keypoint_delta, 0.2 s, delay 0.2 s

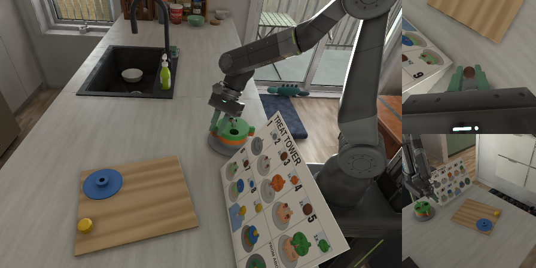R 82 559 679, -29 89 -36, -78 0 63, 23. Base. Camera 697, 3 65 76, 100 -5 0

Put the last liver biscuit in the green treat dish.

R561486552505501502510502492
